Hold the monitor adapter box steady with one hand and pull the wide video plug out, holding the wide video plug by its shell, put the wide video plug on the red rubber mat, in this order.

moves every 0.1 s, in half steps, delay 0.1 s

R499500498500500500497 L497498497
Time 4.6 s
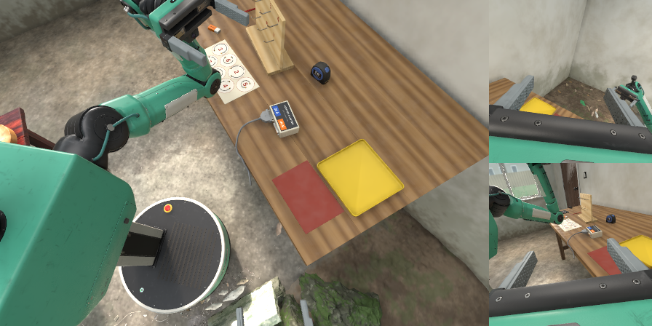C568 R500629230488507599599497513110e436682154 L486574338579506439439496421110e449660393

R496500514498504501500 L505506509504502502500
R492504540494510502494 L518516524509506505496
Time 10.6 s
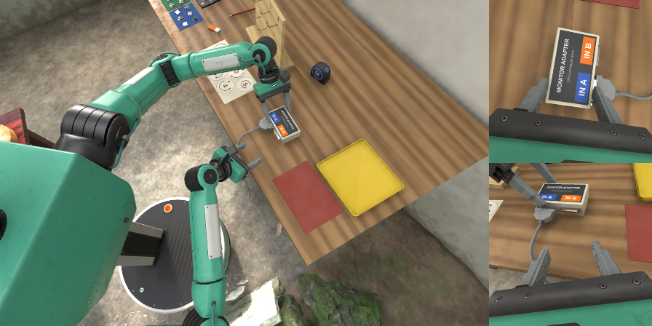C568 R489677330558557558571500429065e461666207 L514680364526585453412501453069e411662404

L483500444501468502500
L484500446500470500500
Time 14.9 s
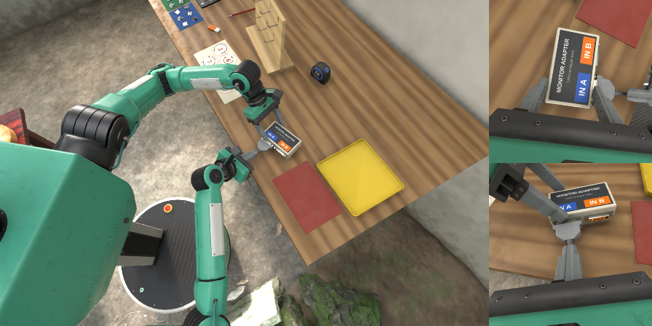C568 R491683332557557559572499430000e462665207 L510680350538585462429500429069e408667402

hold
R499500498
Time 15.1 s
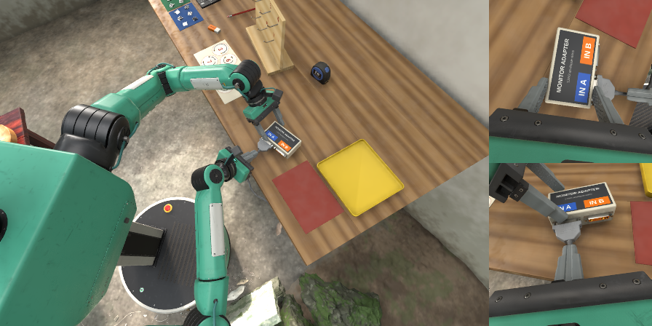C568 R491683332557557559572499430000e462665207 L510680350538585462429500429069e408667402

hold
hold
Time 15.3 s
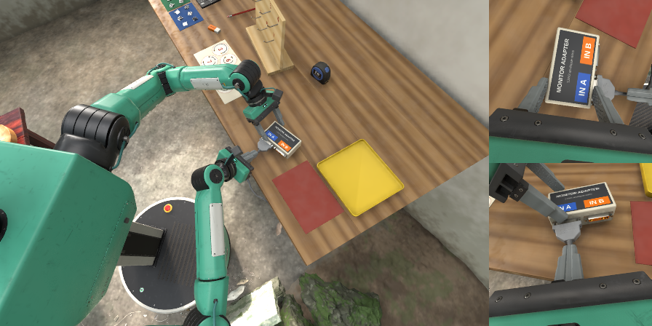C568 R491683332557557559572499430000e462665207 L510680350538585462429500429069e408667402

hold
R499498498500500500540
R499498498500500500540
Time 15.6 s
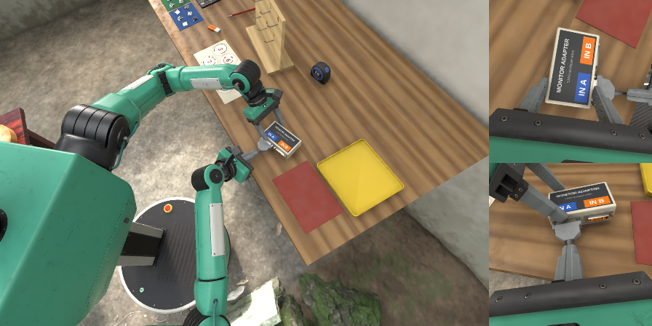C568 R491683332557557559572499430006e462665207 L510680350538585462429500429069e408667402

R499498498500500500540
R499500498500500500537
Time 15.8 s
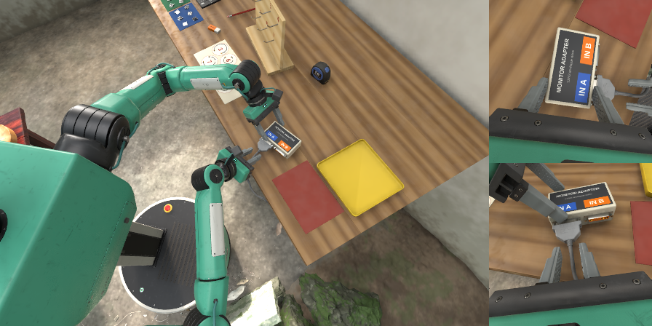C568 R491683332557557559572499430046e462665207 L510680350538585462429500429069e408667402

hold
hold
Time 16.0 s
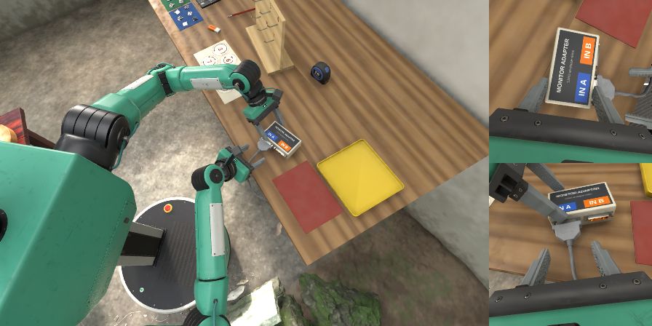C568 R491683332557557559572499430065e462665207 L510680350538585462429500429069e408667402

R504500505
R517506520
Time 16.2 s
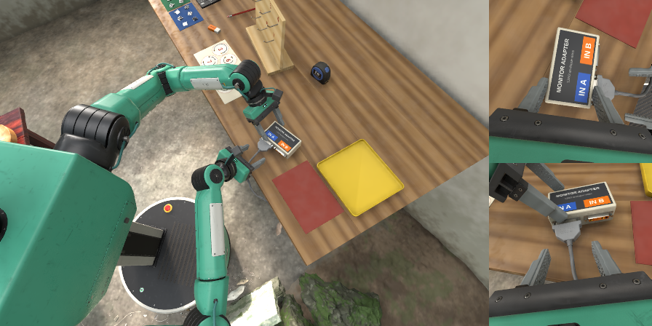C568 R492683333557557559572499430065e462665208 L510680350538585462429500429069e408667402

R524510529
R527510530
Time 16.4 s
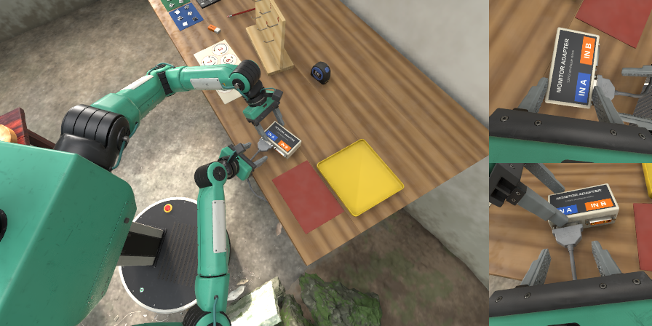C568 R495684336557557558572499430065e462664211 L510680350538585462429500429069e408667402

R521508522
hold
